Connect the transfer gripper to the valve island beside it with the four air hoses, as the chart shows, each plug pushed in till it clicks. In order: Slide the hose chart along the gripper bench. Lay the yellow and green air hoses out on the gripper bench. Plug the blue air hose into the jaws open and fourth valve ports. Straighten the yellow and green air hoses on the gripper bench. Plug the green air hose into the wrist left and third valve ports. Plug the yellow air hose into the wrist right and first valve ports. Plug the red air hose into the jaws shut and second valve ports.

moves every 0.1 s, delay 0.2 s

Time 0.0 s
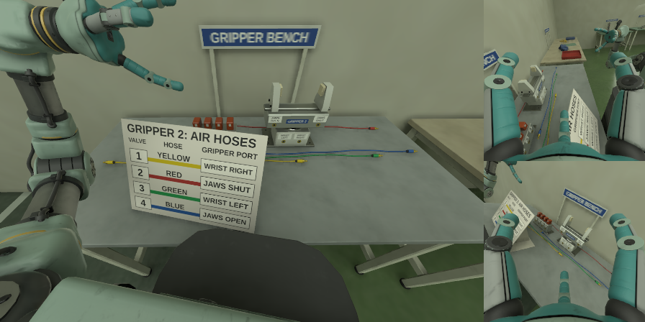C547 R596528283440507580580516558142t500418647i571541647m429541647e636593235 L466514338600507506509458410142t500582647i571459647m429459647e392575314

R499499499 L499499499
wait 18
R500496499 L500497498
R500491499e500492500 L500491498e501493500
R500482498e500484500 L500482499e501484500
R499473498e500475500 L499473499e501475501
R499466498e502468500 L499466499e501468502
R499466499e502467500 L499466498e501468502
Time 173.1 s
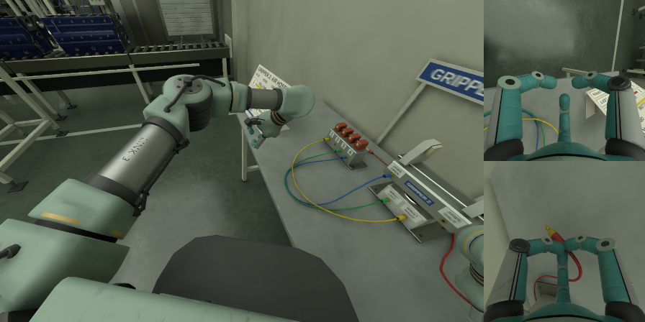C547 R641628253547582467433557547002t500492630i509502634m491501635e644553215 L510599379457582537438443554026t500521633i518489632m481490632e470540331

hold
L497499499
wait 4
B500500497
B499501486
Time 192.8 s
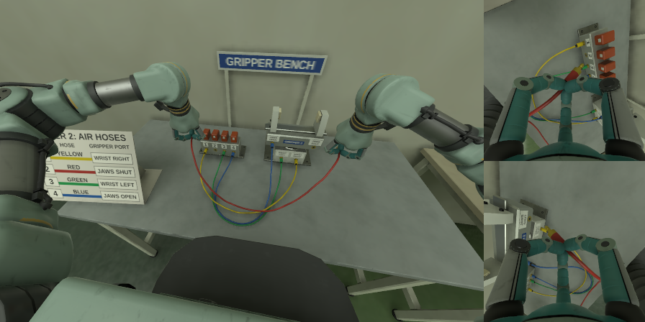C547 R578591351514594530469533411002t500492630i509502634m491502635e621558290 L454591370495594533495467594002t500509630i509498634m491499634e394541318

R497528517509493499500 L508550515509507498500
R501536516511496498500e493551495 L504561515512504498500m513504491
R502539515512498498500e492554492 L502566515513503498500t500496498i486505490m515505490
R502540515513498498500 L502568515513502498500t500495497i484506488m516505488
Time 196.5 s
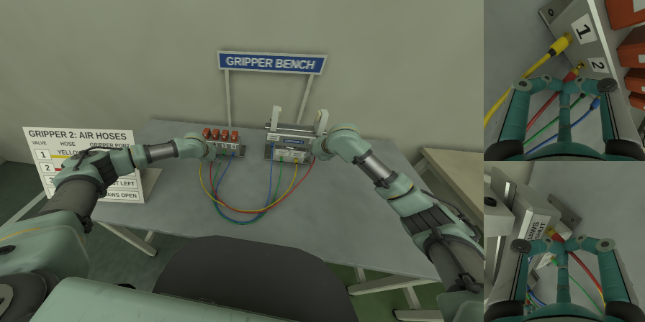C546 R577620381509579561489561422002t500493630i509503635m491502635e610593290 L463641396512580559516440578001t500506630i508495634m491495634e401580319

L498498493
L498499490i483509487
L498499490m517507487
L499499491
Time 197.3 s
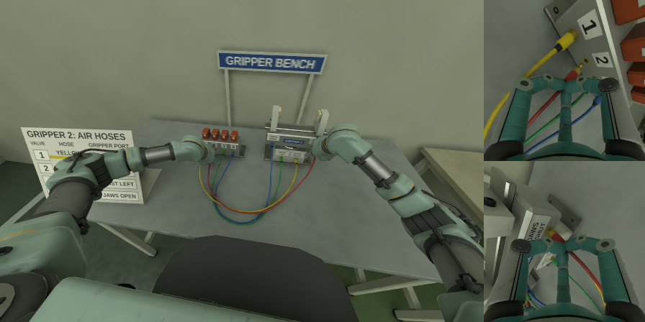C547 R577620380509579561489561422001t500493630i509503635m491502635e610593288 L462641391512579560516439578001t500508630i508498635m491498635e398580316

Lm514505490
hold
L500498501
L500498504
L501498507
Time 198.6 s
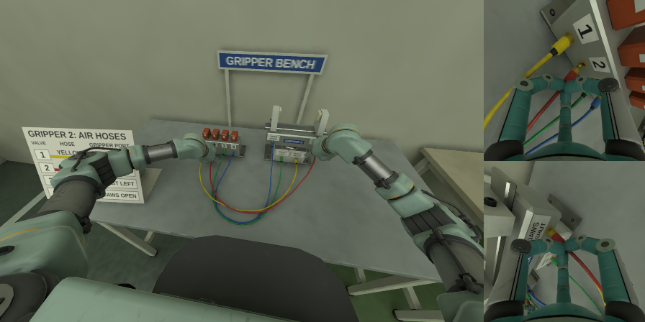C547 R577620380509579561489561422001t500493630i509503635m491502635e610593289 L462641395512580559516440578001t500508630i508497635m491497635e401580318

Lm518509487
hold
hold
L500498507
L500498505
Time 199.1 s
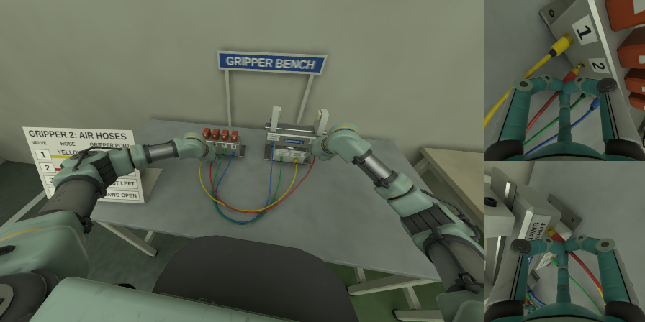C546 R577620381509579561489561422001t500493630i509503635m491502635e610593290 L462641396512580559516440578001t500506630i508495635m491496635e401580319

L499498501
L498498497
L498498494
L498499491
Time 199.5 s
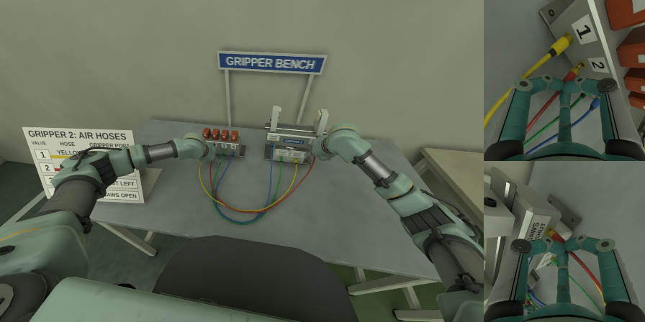C546 R577620381509579561489561422001t500493630i509503635m491502635e610593290 L462641395512580559516440578001t500506630i508496635m491496635e401580319

L498499490
Ri483492487m518493486 L499499490
Lt500494496
hold
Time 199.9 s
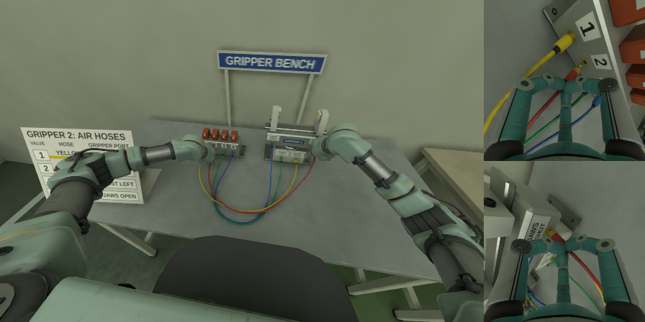C547 R577620380509579561489561422001t500493630i509503635m491503635e610593289 L462641392512579560516439578001t500508631i508498635m491498635e399580317

hold
hold
L500499502
L500499505t500496497i484507488m516506488
L501499508t500497498i486506490m514505490
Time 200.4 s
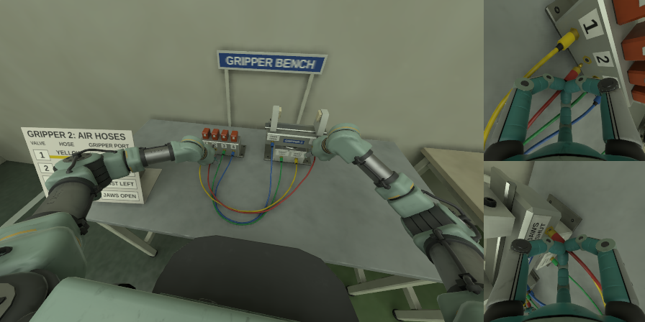C547 R577620380509579561489561422001t500493630i509503635m491503635e610593289 L462641391512579560516439578001t500508631i508498635m491498635e398580316

L501499509
L502499509
L502499510
L502498510t500496497i485506489m515505489
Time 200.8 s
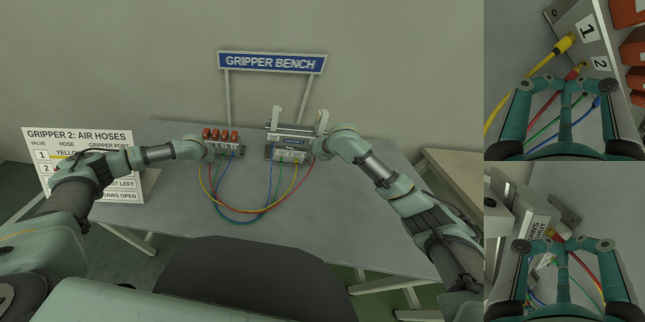C547 R577620380509579561489561422001t500493630i509503635m491503635e610593289 L462641394512579560516439578001t500508631i508498635m491498635e399580317

L501498511t500495497i484507488m516506488
L500498511i483508487m517508487
Lt500495496i483509486m518509486
Lt500496497
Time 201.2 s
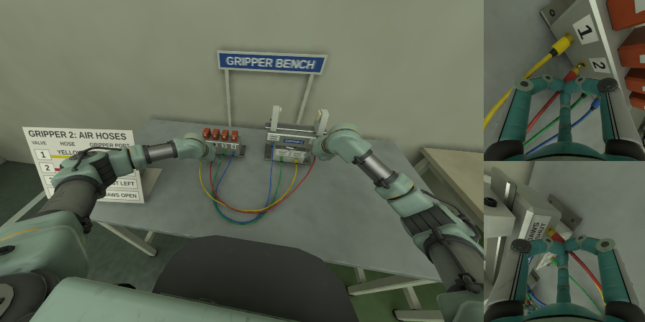C546 R577620381509579561489561422001t500493630i509503635m491502635e610593289 L462641395512580559516440578001t500507630i508496635m491496635e401580319

hold
hold
L500497507i483510487m518510487
L499497504
L498497499
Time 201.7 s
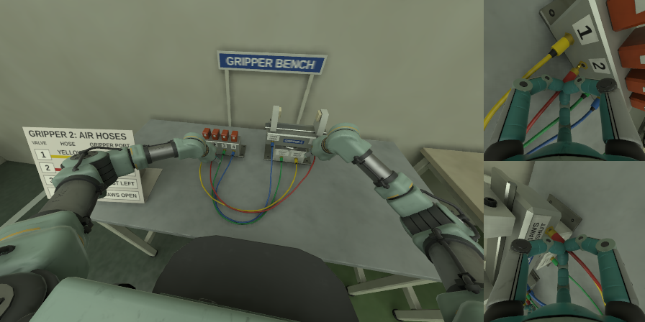C546 R577620381509579561489561422001t500493630i509503635m491502635e610593290 L462642396512580559516440578001t500506630i508495635m491495635e401580319

L498498495
L497499490
L497499487
L498499486t500496497i484507488m516506488
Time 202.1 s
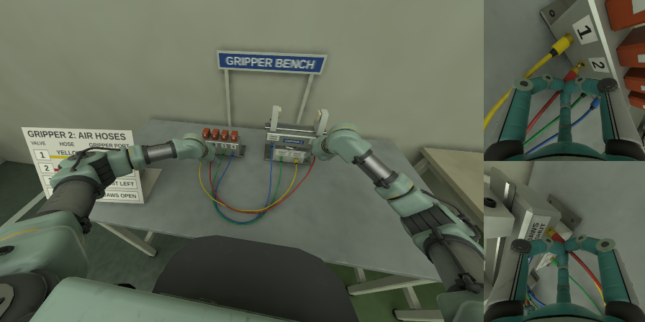C547 R577620380509579560489561422001t500493630i509503635m491503635e610593289 L462641394512580559516439578001t500507631i508497635m491497635e400580318

L498499488t500497498i486506490m514505490
L499499492
hold
hold
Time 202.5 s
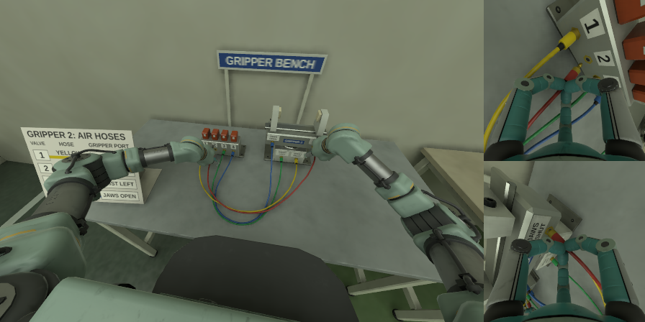C547 R577620380509579561489561422001t500493630i509503635m491503635e610593289 L461641390512579560516439578001t500508631i508498635m491498635e398580316

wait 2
L500499500502500499500
L501499500504501499500
L501499501506501499500
L501499500506502499500
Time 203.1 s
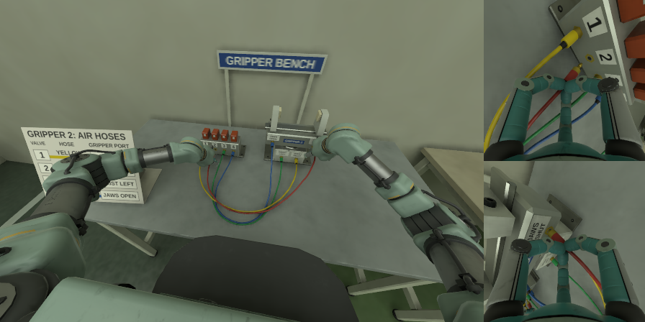C547 R577620380509579561489561422001t500493630i509503635m491503635e610593289 L461641390512579560516439578001t500508631i508498635m491498635e397580315

hold
L500499500503501499500
L500499500
hold
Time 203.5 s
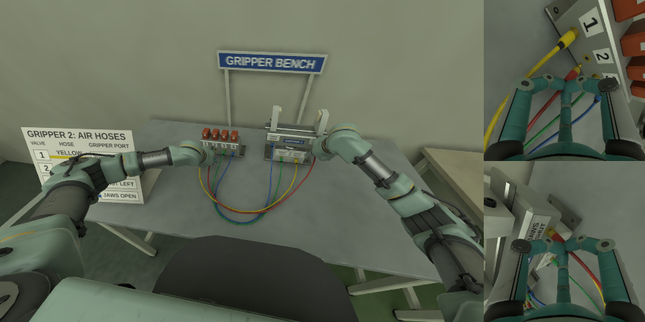C547 R577620380509579561489561422001t500493630i509503635m491503635e610593288 L461641390514575564516434574001t500508631i508498635m491498635e396582314

hold
hold
L500498502
L500498505
L501498508
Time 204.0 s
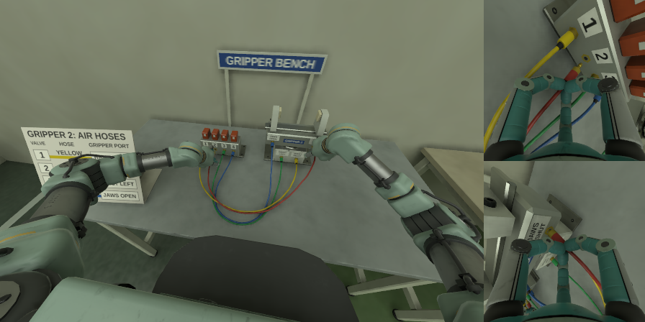C547 R577620380509579561489561422001t500493630i509503635m491503635e610593289 L462641390514574565516433573001t500508631i508498635m491498635e396582314

L501498509
L501499508
L501499507
L502499507
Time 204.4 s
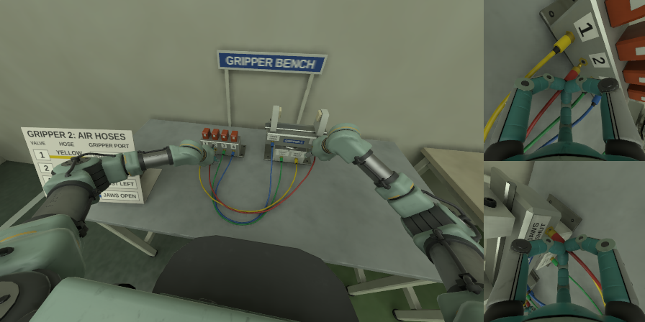C547 R577620380509579561489561422001t500493630i509503635m491503635e610593289 L462641393514574565516433573001t500508631i508498635m491498635e397582314

L502499508
L502498508
L501498508t500495497i485506489m516506489
Li484507487m517506487
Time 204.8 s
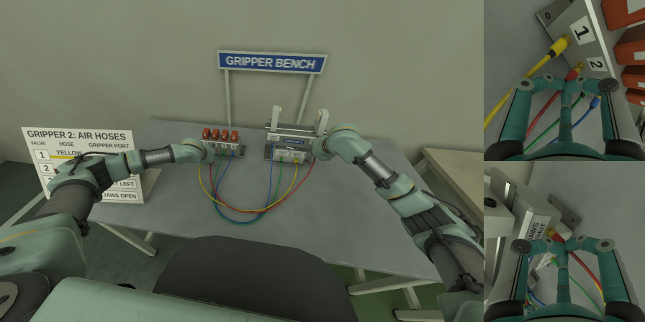C547 R577620380509579561489561422001t500493630i509503635m491503635e610593289 L462641395514575565516433573001t500508631i508498635m491498635e398582316

Lt500494496i483508486m518507486
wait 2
R500499503 L500498505
R501499505 L501498507
R501498508 L501497510
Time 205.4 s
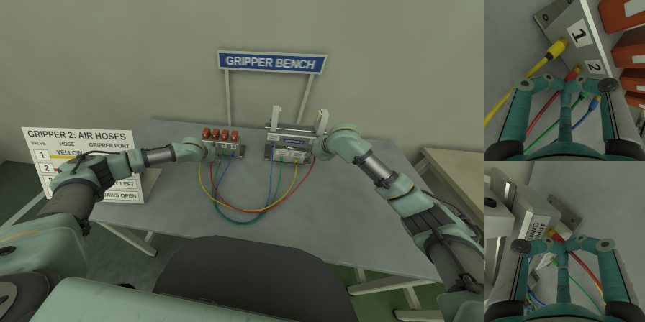C547 R577620380509579561489561422001t500493630i509503635m491503635e610593289 L462641396514575565516434573001t500508631i508498635m491498635e399582316

R502498511 L502497512
R502498514 L502497515
R502498515 L502497516
R502499514t500504497
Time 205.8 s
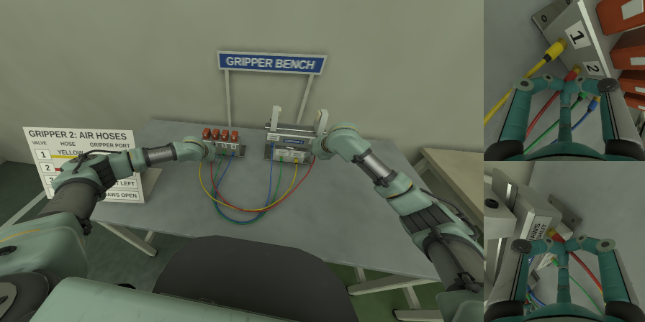C546 R577620382509579560489561422001t500494630i509504635m491503635e610592291 L463641398514575565517434573001t500507630i508496635m491497635e400582318

L502498511
R501500504 L501498504
R500500499 L500499500
R499501495e501505495 L499499496
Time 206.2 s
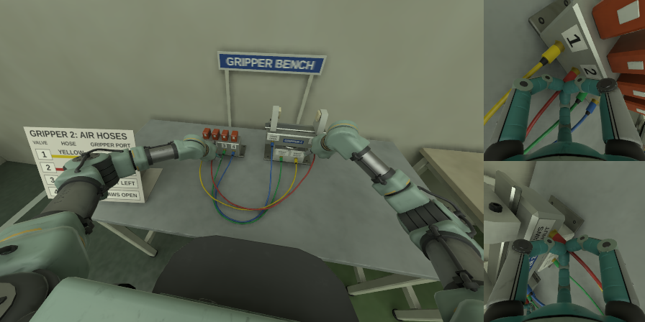C546 R578620384509579560489561421002t500495630i510505635m491505635e609592293 L463641400514575565516434573001t500506630i508496635m491496635e402582320

R499501493 L499499493
R498500493 L499499493
hold
Lt500496497i484507488m516506488
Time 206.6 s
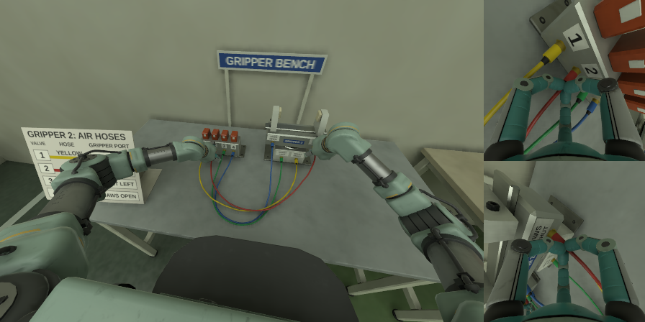C547 R577620381509579561489561422001t500493630i509503635m491503635e609593289 L462641397514575565516433573001t500507631i508497635m491498635e400582316

Lt500496498i486505490m514505490
Lt500495497i485506489m515505489
Li484506487m517506487
R500498498 Lt500494496i483507487
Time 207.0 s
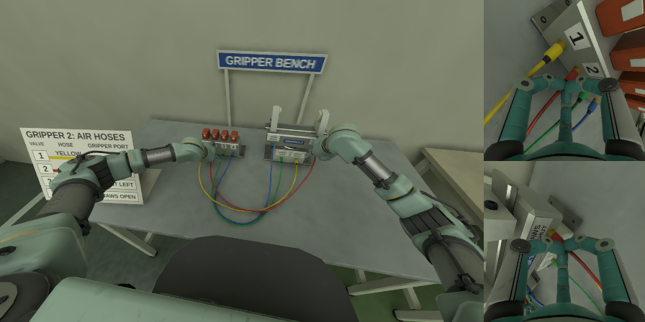C547 R577620380509579561489561422001t500492631i509502635m491502635e610593287 L462641396514574565516433573001t500508631i508498635m491499635e399582315

hold
hold
hold
R500498498
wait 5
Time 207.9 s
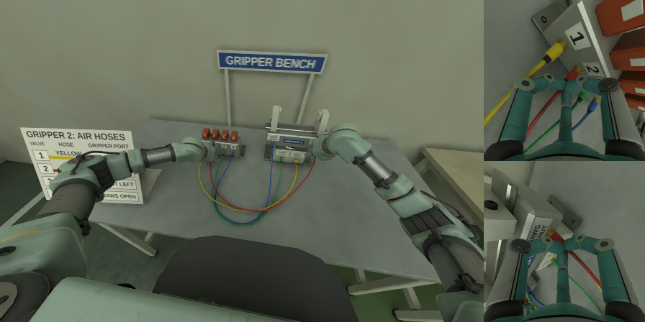C547 R577620380509579561489561422001t500492631i509502635m491502635e610593287 L462641396514574565516433573001t500508631i508499636m491499635e399582315

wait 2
Lm517506487
Rt500503498i488496490m513496490 Lt500497497i488504489m512504489
Rt500496500i498502494m502502494 Lt500504500i498498495m502498495
Rt500491502i505506497m495507497 Lt500509501i506493497m494493497
Rt500490503i507507498m493508498 Li508492498m492492498
Ri507507500m492508500 Li508492499m492491499
Rt500495502i504503501m496503501 Li505496500m496496500
Rt500499500 Li501499500
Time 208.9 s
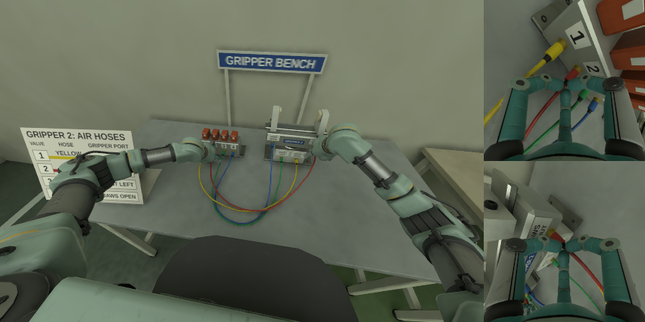C547 R577620380509579561489561422011t500486632i512506632m488506632e610593288 L462641396514575565516433573012t500516632i512494632m488495632e399582315

L500499500i500500501
L500498500
R499497498 L500497500
R499493497 L500492499
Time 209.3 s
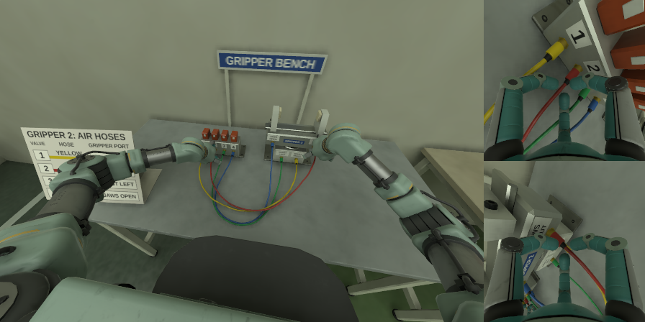C547 R577620380509579561489561422021t500482633i516509633m484510633e610593288 L462641396514575565516433573020t500518632i516491632m484491632e399582315

R499488497t500497500i502501500m497501500 L500486498t500504501i503498500m498499501
R499480494i503502500 L499476494i504498500
R499474491t500497500 L499466491499499500500t500503500
R498470487499500500500 L498454487497498500500i501500500
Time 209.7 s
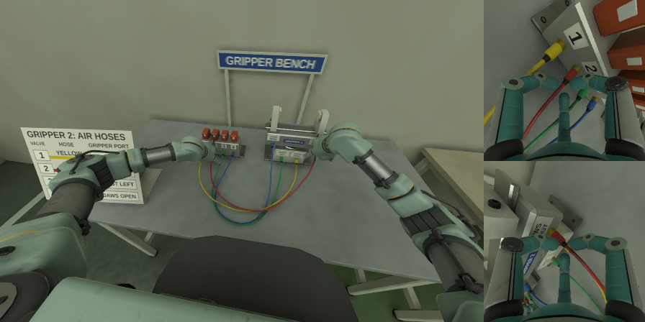C547 R577619380509579561489561422021t500481633i516509633m484510633e610593288 L462640396514574565516433573021t500518632i516491633m484490632e399581316

R498470484 L498443485496497501500
R497470483 L498437483495497501500
R498472482499500500500 L498433483495497501500
R499472480 L496435481495497501500
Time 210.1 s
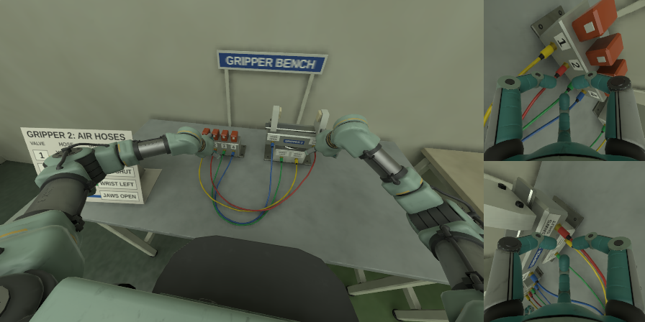C547 R577611377509579560489561422027t500479633i519511633m481511633e612588289 L462627393513576564515435574026t500521632i519489633m482490633e396574316

R502474477 L493438478496497501500
R507476468 L486449471497497501500
R513480458500500500500 L480460463499498500500
R520482448501500500500e532489466 L472472455501498500500
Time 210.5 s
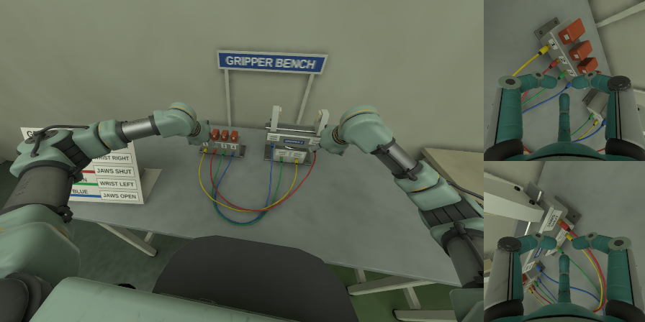C547 R576602371509580560489561421027t500479633i519511633m481511633e615583288 L461607387510579560513439578026t500521632i518490633m482490633e393562317

R525484441502500500500e536490456 L468479450502499500500
R527486440503500500500 L466484448503499500500
R526488442 L467487450
R521490452502499500500 L472490459502500500500
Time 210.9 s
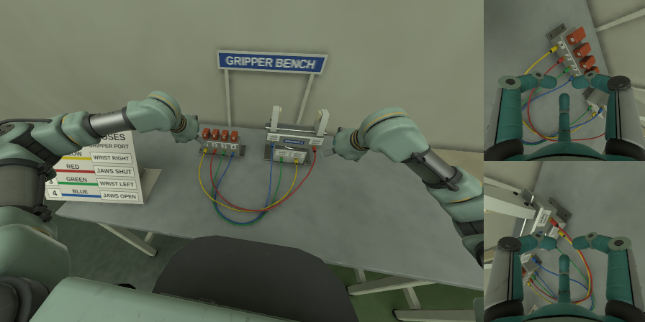C547 R582596357509579561489562422027t500479633i519511633m481511633e625579279 L453596375509579561511438578026t500521632i518490633m482490633e384555309

R516493463 L479493469
R509496478 L487496482501500500500
R505498489500500499500 L494498491
hold
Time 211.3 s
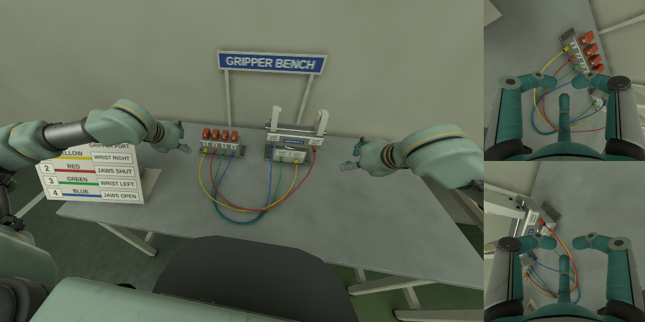C547 R589593341509577563489564424027t500479633i519511633m481511633e636575264 L444593361509577563511436576026t500521632i518490633m482490633e373553299

hold
R500498499
hold
hold
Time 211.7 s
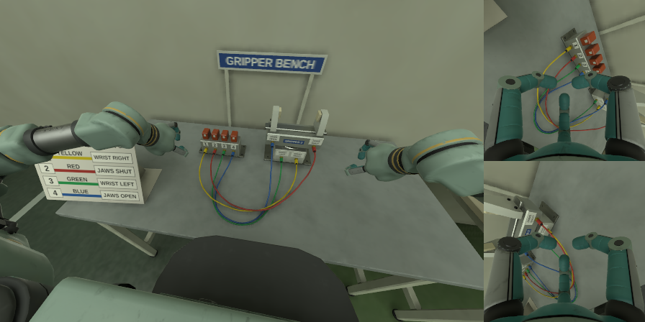C547 R591593338509577563490564424027t500479633i519511633m481511633e637574261 L442593359509577564511436576026t500521632i518490633m482490633e372553296

hold
hold
hold
hold
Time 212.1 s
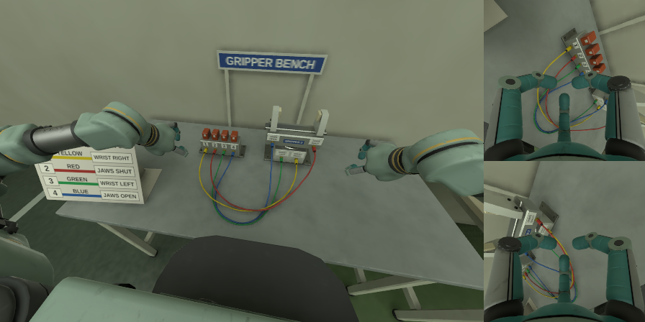C547 R591593338509577563490564424027t500479633i519511633m481511633e637573261 L442593359509577564511436576026t500521632i518490633m482490633e372553296

hold
hold
hold
hold
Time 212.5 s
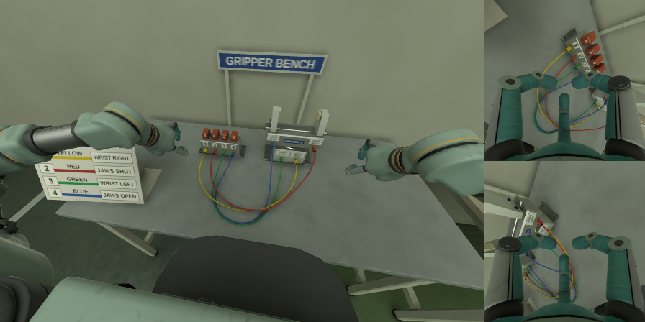C547 R591593338509577563490564424027t500479633i519511633m481511633e637573261 L442593359509577563511436576026t500521632i518490633m482490633e372553296

hold
hold
hold
hold
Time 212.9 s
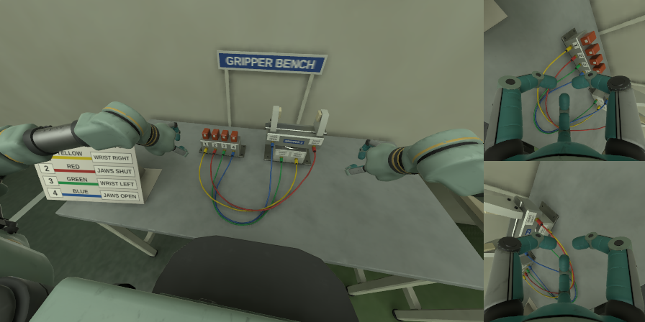C547 R591593338509577563490564424027t500479633i519511633m481511633e637573261 L442593359509577564511436576026t500521632i518490633m482490633e372553296

done
